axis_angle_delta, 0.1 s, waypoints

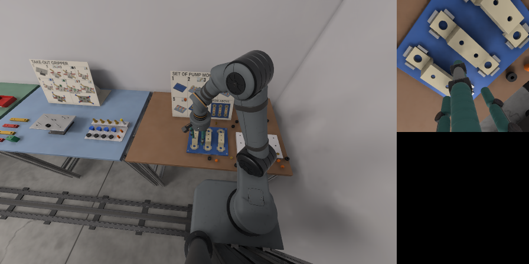R 415 201 927, 1 1 -100, -11 -99 -1, 64. Base. Head 5 56. Camera 10 175 1585, 56 5 -83, 9 -100 0

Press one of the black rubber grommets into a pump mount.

position: -6.1 -3.7 -1.3; rotation: 0.00 0.05 -1.00 11.3; gripper: 3.4
base: 0.0 0.0 0.0
head: -0.5 0.0
